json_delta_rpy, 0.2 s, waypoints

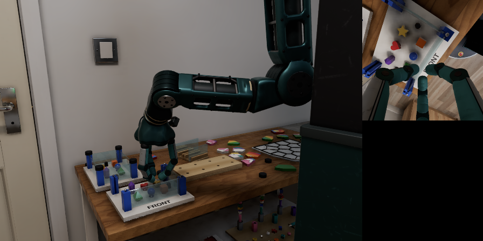R 290 157 89, 7 -1 -100, -98 16 -7, 14, tips 0 -16 152, 13 7 151, -13 7 152. Base. Camera -283 516 381, 77 -60 -22, -62 -78 -3

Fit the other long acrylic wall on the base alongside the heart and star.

{"arm": {"position": {"x": 23.6, "y": -27.5, "z": 10.2}, "rotation": {"roll": 0.1, "pitch": 0.5, "yaw": -4.0}, "grip": 0.10, "thumb": {"thumb_x": 0.0, "thumb_y": 0.2, "thumb_z": 0.5}, "index": {"index_x": 0.6, "index_y": 0.4, "index_z": 0.8}, "middle": {"middle_x": -1.1, "middle_y": 0.5, "middle_z": 0.7}}, "base": {"forward": -0.1, "left": 0.0, "turn_left": 0.0}}
